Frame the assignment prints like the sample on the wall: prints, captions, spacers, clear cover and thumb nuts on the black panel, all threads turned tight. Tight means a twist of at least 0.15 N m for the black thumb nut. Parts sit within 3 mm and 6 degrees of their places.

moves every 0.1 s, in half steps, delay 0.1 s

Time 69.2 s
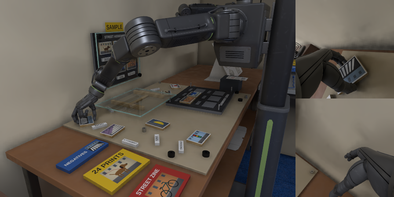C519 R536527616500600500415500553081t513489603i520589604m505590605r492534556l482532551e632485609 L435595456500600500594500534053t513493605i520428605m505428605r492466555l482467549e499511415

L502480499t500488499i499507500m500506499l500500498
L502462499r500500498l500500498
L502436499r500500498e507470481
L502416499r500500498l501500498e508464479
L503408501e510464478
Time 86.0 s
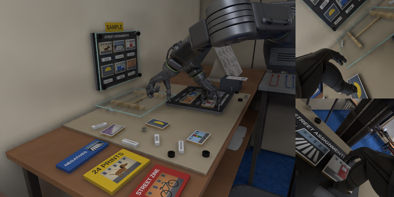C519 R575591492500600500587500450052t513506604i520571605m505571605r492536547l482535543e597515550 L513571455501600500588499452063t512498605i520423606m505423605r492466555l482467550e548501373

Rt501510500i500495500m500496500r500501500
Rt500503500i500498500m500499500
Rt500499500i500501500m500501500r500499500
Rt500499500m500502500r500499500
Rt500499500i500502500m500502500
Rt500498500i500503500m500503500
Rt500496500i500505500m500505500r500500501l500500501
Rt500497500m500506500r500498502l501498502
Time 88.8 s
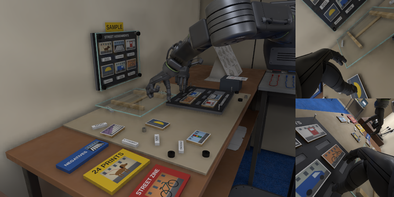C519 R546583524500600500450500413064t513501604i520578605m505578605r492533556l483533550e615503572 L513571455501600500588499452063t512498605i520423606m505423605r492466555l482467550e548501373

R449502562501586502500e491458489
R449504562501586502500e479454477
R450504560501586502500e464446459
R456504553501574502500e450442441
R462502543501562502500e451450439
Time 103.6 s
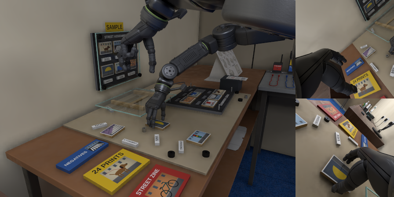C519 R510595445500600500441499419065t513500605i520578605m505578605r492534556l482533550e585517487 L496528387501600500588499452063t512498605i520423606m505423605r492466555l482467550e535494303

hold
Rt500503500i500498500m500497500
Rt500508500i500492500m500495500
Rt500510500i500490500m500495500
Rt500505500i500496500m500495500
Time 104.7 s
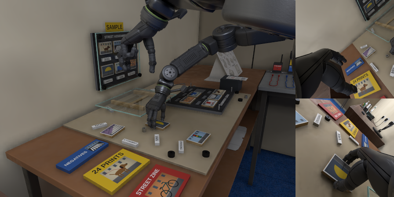C519 R510595445499600500441499419052t513508605i520572606m505572605r492534554l482533548e585518487 L496528387501600500588499452063t512498605i520423606m505423605r492466555l482467550e535494303

R506464504500502500500r500500498l501500498
R528456527500512500500t500512499r500500498
R552458553500524500500r500500498l500500498
R579466574500534500500
R598474586500540500500r500500498l500500498
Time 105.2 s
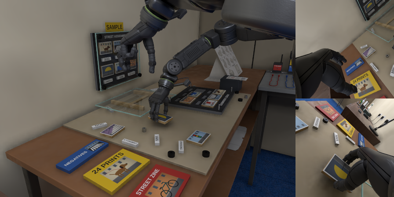C519 R516588452499600500433500426052t513508604i520572606m505572605r492534551l483533545e591508496 L496528387501600500588499452063t512498605i520423606m505423605r492466555l482467550e535494303

R610482589499542498500e572408562
R610486584499542498500e563402542
R592490568499536498500r500501498l500501499e540410517
R572492553497528499500e531438510
R556494541497520497500e545480528
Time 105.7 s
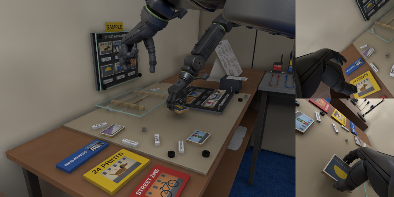C519 R535586468499600500415499447052t513508604i520572606m505572605r492534548l482534544e601488503 L497528387501600500588499452063t512498605i520423606m505423605r492466555l482467550e535494303

R549496535499518498500e562520547
R546496534500518500500e578542557
R554496548500524500500r499501499l500501499e600558562
R569494570500532500500e635568567
R583494592500540500500e656572559
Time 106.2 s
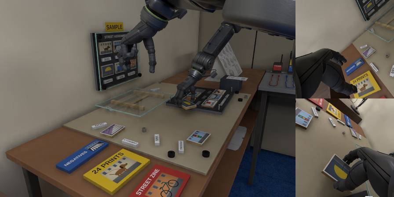C519 R545585477500600499408500460052t513508604i520572606m505572605r491535547l482535543e619496515 L496528388501600500588499452063t512498605i520423606m505423605r492466555l482467550e535494303

R588494609502546499500e655560542
R584496618502548499500
R575498622502550499500e624530512
R564498627500548500500e606524503 Le497502503
R554500631500548500500e587518498
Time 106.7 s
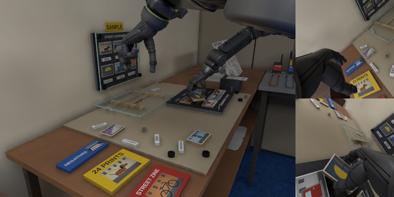C519 R561584500500600500400500492052t513508604i520572606m505572605r491535547l482535543e648505521 L497528388501600500588499452063t512498605i520423606m505423605r492466555l482467550e535494303

R549500634500548500500e568506496
R542502637502548499500
R537504637502548499500
R534506638502548499500
R531508633502546499500
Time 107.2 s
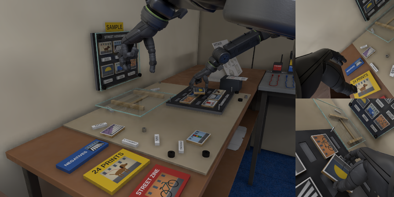C519 R570585528500600500403500526052t513508604i520572606m505572605r491535547l482535543e659507520 L497528388501600500588499452063t512498605i520423606m505423605r492466555l482467550e535494303

R531510622502542499500
R528516601503536501500
R525520576503528501500
R518520549501520502500
R510512526
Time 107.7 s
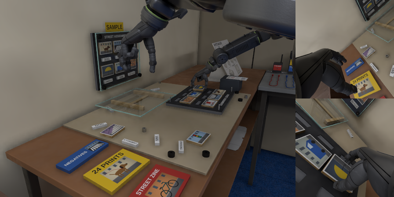C519 R575588548500600500412500548052t513508604i520572606m505572605r491535547l482535543e659508519 L497528388501600500588499452063t512498605i520423606m505423605r492466555l482467550e535494303

hold
hold
R502498499502500499500
hold
hold
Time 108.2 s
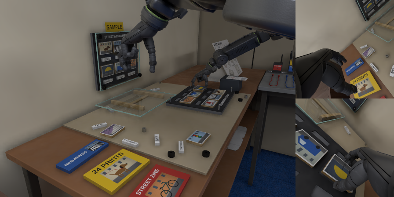C519 R575589549500600500413500550052t513508604i520572606m505572605r491535547l482535543e659509520 L497528388501600500588499452063t512498605i520423606m505423605r492466555l482467550e535494303

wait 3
R501498497
hold
hold
R501498497
R500500496500502500500
R500504496
R500508496
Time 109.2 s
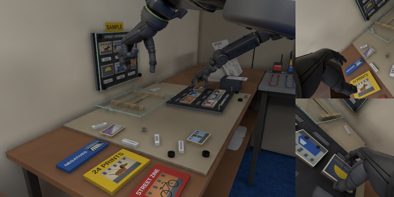C519 R575590549500600501414500550052t513508604i520572606m505572605r491535547l482535543e659509520 L497528388501600500588499452063t512498605i520423606m505423605r492466555l482467550e535494303

R500510496
hold
hold
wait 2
Rt501509500i500495500m500495500
Rt500503500i500498500m500498500
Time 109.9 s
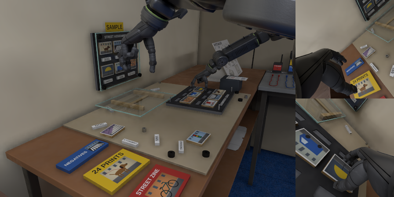C519 R575591549500600501414500550052t513508604i520572606m505572605r491535547l482535543e658510520 L497528388501600500588499452063t512498605i520423606m505423605r492466555l482467550e535494303

Rt500499500i500501500m500501500
Rt500499500i500502500m500502500
Rt500499500i500502500m500502500
Rt500498500i500503500m500503500
Rt500497500i500504500m500504500
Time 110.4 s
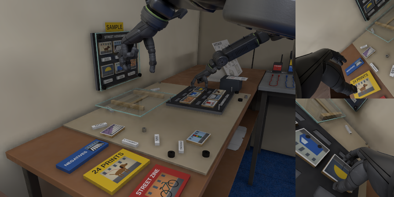C519 R575591549500600501414500550056t513505605i520574606m505574606r491535547l482535543e658510520 L497528388501600500588499452063t512498605i520423606m505423605r492466555l482467550e535494303

Rt500497500i500502500
Rt500497500r500500501l500500501
hold
R502496499t500499500r500498503
R502480499l501498502
R499462494t500502500i500499500m500497500r500499507l501498507e509482500
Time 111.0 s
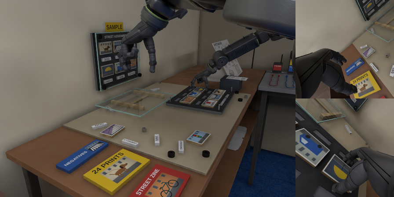C519 R575591549500600501414500550063t513501605i520576606m505577606r491534549l482535544e658509520 L497528388501600500588499452063t512498605i520423606m505423605r492466555l482467550e535494303

R484456465500496500500t500508500i500493500m500492500
R466460430500492500500t500512500i500489500m500488500
R450472398500490500500t500511500i500490500m500488500l500500501
R442480379500488500500t500510500i500489500m500488500
R437486370498486501500t500509500i500495500m500494500
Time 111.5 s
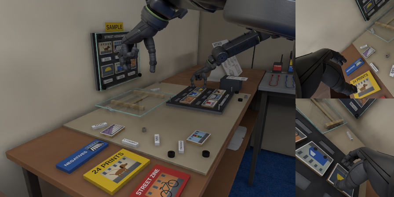C519 R570584538500600501412500547039t513513605i520565606m505564606r491534555l482533550e657507520 L497528388501600500588499452063t512498605i520423606m505423605r492466555l482467550e535494303

R436490367498484501500t500503500i500494500m500496500e436500504
R438494366498484501500t500503500e429498503
R436494367500484500500t500502499i500496499m500497499
R438496366500486500500t500508498i499495498m500495498r500500498l500500498
R436496367498486501500t500501500i500500499m500499500r501500500l501500500
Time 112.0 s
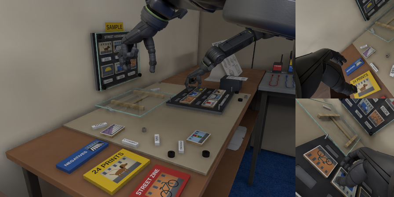C519 R556582511500600500407500538025t513520604i520557605m505558605r491534555l482533550e643508520 L497528388501600500588499452063t512498605i520423606m505423605r492466555l482467550e535494303

R436498367498486501500i500502501m500501501r500500501
R436500367498484501500r500500501l500500501e394514478
R438500366500484500500e391510472
R438500366500484500500m500501500e387510463
R438500366500486500500e388512456
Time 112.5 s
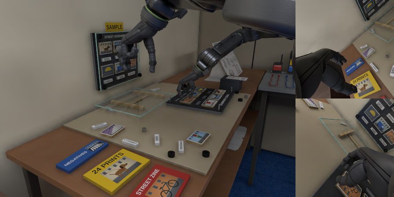C519 R543582484500600500404500528025t513520604i520558606m505558606r492534555l482533550e622510516 L497528388501600500588499452063t512498605i520423606m505423605r492466555l482467550e535494303

R438500366498486501500e391516448
R438500368499486503500e394518440
R438502368499484503500e397518432
R437502368499484503500e400518424
R437504368498484501500e402518414
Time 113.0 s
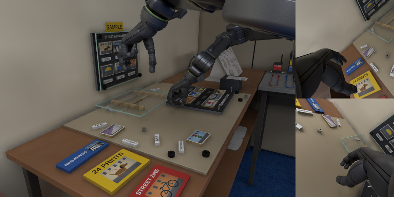C519 R529583457500600500402500518025t513520605i520558606m505558606r492534555l482533550e600514504 L497528387501600500588499452063t512498605i520423606m505423605r492466555l482467550e535494303

R437504368500486500500e408518407
R438504368500486500500e417520403
R438506368501486502500e422520395
R440508371499486503500e432520392
R445514382499486503500e444528396
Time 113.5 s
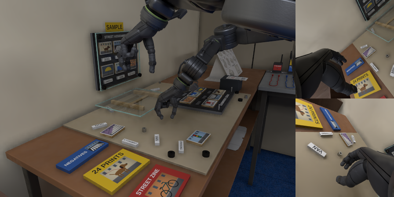C519 R516584431501600500400501508025t513520605i520558606m505558606r492534555l482533550e583517484 L496528387501600500588499452063t512498605i520423606m505423605r492466555l482467550e535494303

R453516400499488503500e464544411
R469512435e482542440
Re492528468
hold
R502500499
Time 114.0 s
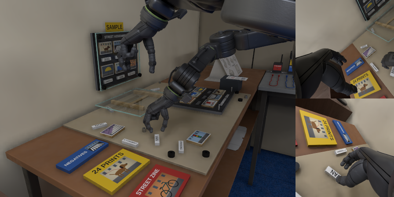C519 R508587415500600500400500502025t513520605i520558606m505558606r492534555l482533550e578523472 L496528387501600500588499452063t512498605i520423606m505423605r492466555l482467550e535494303

hold
hold
hold
hold
R503498503
R504498505
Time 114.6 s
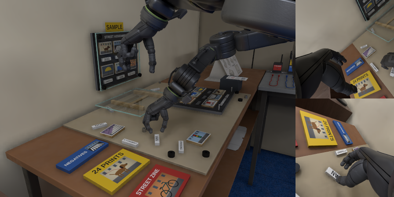C519 R508587415500600500400500502025t513520605i520558606m505558606r492534555l482533550e578523472 L496528387501600500588499452063t512498605i520423606m505423605r492466555l482467550e535494303

hold
hold
hold
R502524499e508532494
R502546499500498500500e515558489
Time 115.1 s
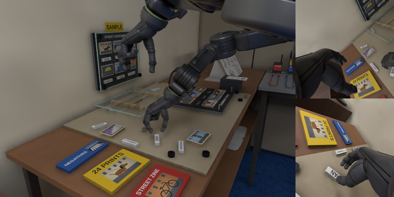C519 R508587415500600500400500502025t513520605i520558606m505558606r492534555l482533550e578524472 L496528387501600500588499452063t512498605i520423606m505423605r492466555l482467550e535494303

R503552501e518568487
R503540501e515552489
R503522501500500500500
R503510501
hold
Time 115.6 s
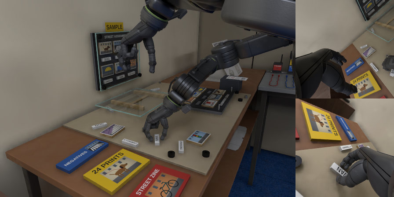C519 R508595415500600500400500501025t513520605i520558606m505558606r492534555l482533550e581533471 L496528387501600500588499452063t512498605i520423606m505423605r492466555l482467550e535494303

Rt500503500i500496500m500496500
Rt500505500i500493500m500494500
Rt500505500
Rt500505500i500493500m500494500
Rt500505500m500495500
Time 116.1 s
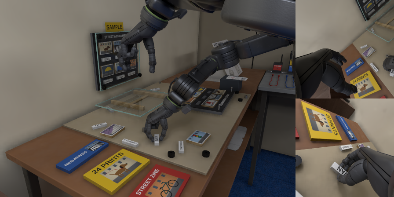C519 R508595415500600500400500501014t513525605i520552606m505552606r492534555l482533550e581534471 L496528387501600500588499452063t512498605i520423606m505423605r492466555l482467550e535494303

Rt500501499i500498499m500499499
Rt501506498i499496498m500498498r500500499l500500499
Rt501511496i499495497m500496497r500500497l501500498
R503496501t501513496i499494498m499495498
R503480501l501500498e503504501
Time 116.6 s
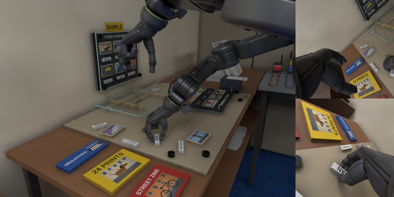C519 R508595415500600500400500501012t513526604i520550605m506551605r492534553l482533548e581534471 L496528387501600500588499452063t512498605i520423606m505423605r492466555l482467550e535494303

R505464506t501511497r500500498l501500498e506506508
R516458535500504500500r500500498
R527460569500508500500m500495498r500500498l500500498
R537466602500514500500
R545474620500516500500r500500498l500500498
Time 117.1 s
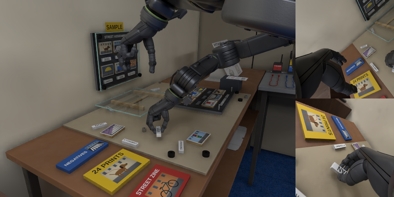C519 R511588424500600500400500504012t512526604i520550605m505551605r492534551l482533546e585533479 L496528387501600500588499452063t512498605i520423606m505423605r492466555l482467550e535494303

R549482629500516500500e563486597
R551486633500516500500e569482594
R550488635500516500500r500501498l500501499
R550490635500516500500
R550490635500516500500
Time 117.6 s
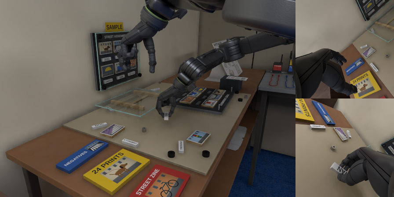C519 R521585450500600500401500516012t512526604i520550605m505551605r492534548l482534544e600531498 L496528387501600500588499452063t512498605i520423606m505423605r492466555l482467550e535494303

R552492635500518500500e580480567
R552494635501518497500
R552494635501518497500
R551496633500516500500
R552496635500516500500
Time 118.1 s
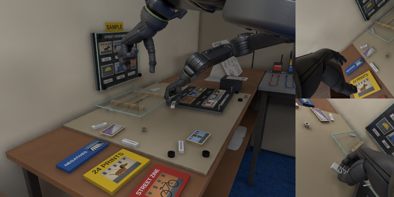C519 R531584477500600500404500528012t512526604i520550605m505551605r492534548l482534544e617527511 L496528387501600500588499452063t512498605i520423606m505423605r492466555l482467550e535494303

R550498635500516500500e580476536
R550500635500516500500e575476530
R550502635502516499500e571476525
R551502633502518499500e565482519
R551504633502518499500e559482515
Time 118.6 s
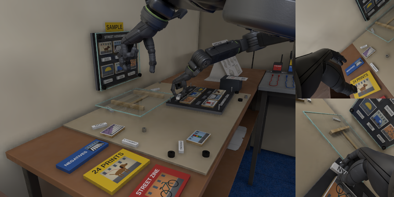C519 R540585505500600500408500538012t512526604i520550605m505551605r492534548l482534544e633523517 L497528388501600500588499452063t512498605i520423606m505423605r492466555l482467550e535494303

R548506632500518500500
R547510624500516500500
R541512611500514500500
R536518589503510501500
R526520567503508501500
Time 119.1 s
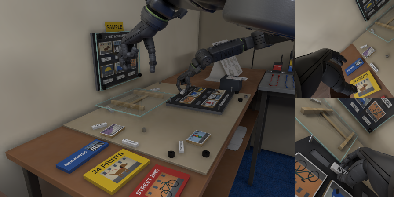C519 R549587529500600499412501548012t512526604i520550605m505551605r492534548l482534544e642521519 L497528388501600500588499452063t512498605i520423606m505423605r492466555l482467550e535494303

R516518541
R509510520
R505502506500502500500
hold
hold
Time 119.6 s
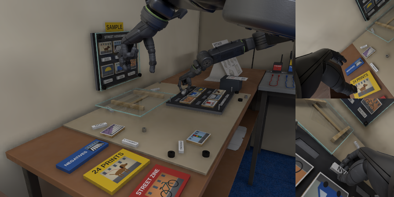C519 R551589534500600500413500550012t512526604i520550605m505551605r492534548l482534544e643521519 L497528388501600500588499452063t512498605i520423606m505423605r492466555l482467550e535494303

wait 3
R501500497t502511497i499493498r500501499l500501499
hold
R501498497
R501498497
hold
hold
R501502497500502500500
R501506497500506500500
R502508499
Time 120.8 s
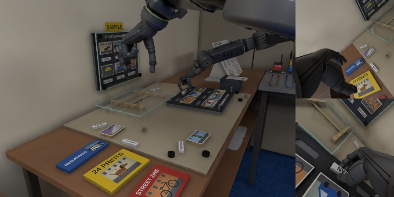C519 R551589534500600500414500550012t513526604i520550606m505551605r492535547l482535543e643522519 L497528388501600500588499452063t512498605i520423606m505423605r492466555l482467550e535494303

R502508499
R502506499
hold
hold
hold
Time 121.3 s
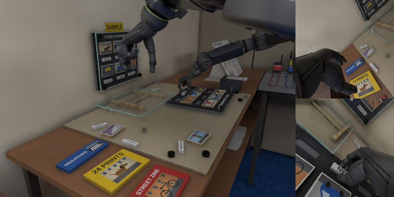C519 R551591534500600500415500552012t513526604i520550606m505551605r492535547l482535543e642522518 L497528388501600500588499452063t512498605i520423606m505423605r492466555l482467550e535494303

R502496499
R502494499
hold
R504494498500502500500
R504500498
R504504498
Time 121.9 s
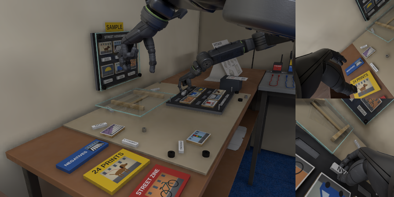C519 R551590534500600500415500552012t513526604i520550606m505551605r492535547l482535543e643522518 L497528388501600500588499452063t512498605i520423606m505423605r492466555l482467550e535494303

hold
hold
hold
hold
Rt501506499i499496499m500498500
Rt499500500i500499500m500499500
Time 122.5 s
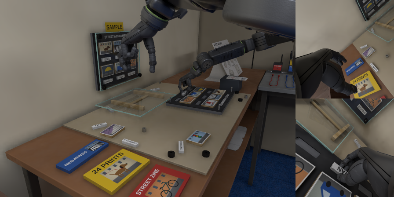C519 R551591534500600500415500553012t513526604i520550606m505551605r492535547l482535543e643522518 L497528388501600500588499452063t512498605i520423606m505423605r492466555l482467550e535494303

Rt500499500i500501500m500501500
Rt500498500i500502500m500502500
Rt500498500i500503500m500503500
Rt500498500i500503500m500503500
Rt500498500i500504500m500503500
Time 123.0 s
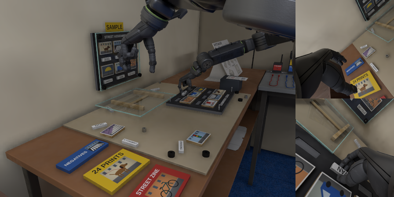C519 R551591534500600500415500553017t512523604i520552606m505554606r492535547l482535543e643522518 L497528388501600500588499452063t512498605i520423606m505423605r492466555l482467550e535494303

Ri500504500
hold
hold
R500490500i500500499
R502470499i500499500
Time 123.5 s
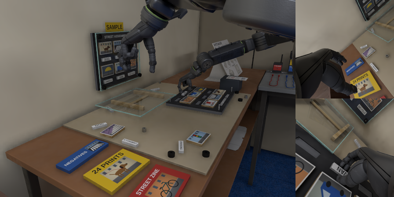C519 R551591534500600500415500553022t512522604i520556605m505556605r492535547l482535543e643522518 L497528388501600500588499452063t512498605i520423606m505423605r492466555l482467550e535494303

R497458479501498502500t500499500i500502500m500502500r500500501l500499502
R493456444500494500500r500499505l500498505e502482504
R485464408500492500500r500499504l500499504e487490501
R480476382500488500500e478498499
R478484367500488500500r500500502l500500501e467510495
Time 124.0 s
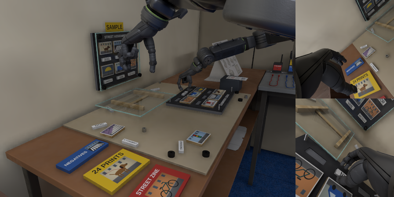C519 R549584522500600500413500550024t512521604i520558605m505558606r492534551l482533547e642520519 L497528388501600500588499452063t512498605i520423606m505423605r492466555l482467550e535494303

R477490361500486500500l500500501e457512493
R476492359500486500500l500500501
R477494357498486501500r500500503l501500503
R478496359498486501500
R478498359498488501500l500500501
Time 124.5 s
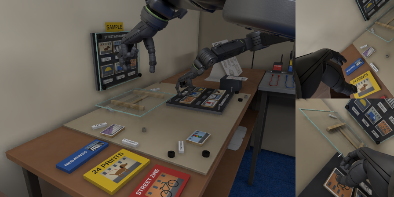C519 R544582494500600500409500541024t512521604i520558605m505558606r492534555l482533550e633524517 L497528388501600500588499452063t512498605i520423606m505423605r492466555l482467550e535494303

R478500359500486500500e422524472
R476498358500486500500e415522466
R476498359500486500500e411522459
R476500359498488501500e408520451
R478500359498486501500l501500501e402502448
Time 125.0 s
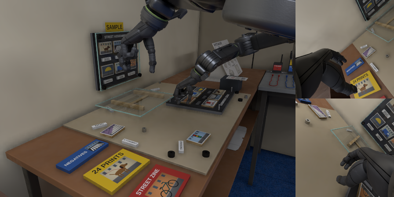C519 R538582465500600500405500533024t512521604i520558605m505558606r492534555l482533550e616528510 L496528388501600500588499452063t512498605i520423606m505423605r492466555l482467550e535494303

R478502359498486501500e391474442
R478502359500486500500e385456433
R479504360500486500500e389458423
R479504360500486500500e399476412
R479504360500486500500
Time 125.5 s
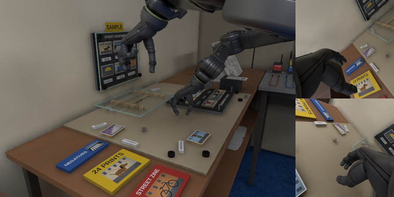C519 R533583436500600500403500523024t512521604i520558605m505558606r492534555l482533550e594523496 L496528387501600500588499452063t512498605i520423606m505423605r492466555l482467550e535494303

R479506360500488500500
R477508361498488501500
R480512368498488501500
R483514383498488501500e468548405
R488514414e485552428
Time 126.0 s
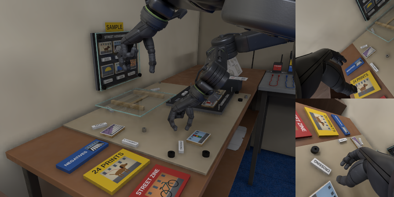C519 R528586409500600500401500515024t512521604i520558605m505558606r492534555l482533550e581528475 L496528387501600500588499452063t512498605i520423606m505423605r492466555l482467550e535494303

R495510450
hold
hold
hold
hold
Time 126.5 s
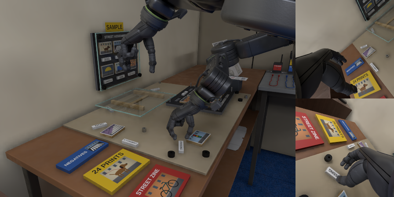C519 R527587403500600500401500513024t512521604i520558605m505558606r492534555l482533550e580533470 L496528387501600500588499452063t512498605i520423606m505423605r492466555l482467550e535494303

R502498499
hold
R503512501500498500500e505514498
R503534501e515536495
R503548503e521550493
R503544503e522550490
R503530501e516536493
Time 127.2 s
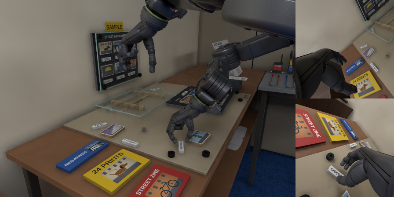C519 R527592403500600500401500512024t512521604i520558605m505558606r492534555l482533550e583539469 L496528387501600500588499452063t512498605i520423606m505423605r492466555l482467550e535494303

R503516501
hold
hold
Rt501505500i500495500m500494500
hold
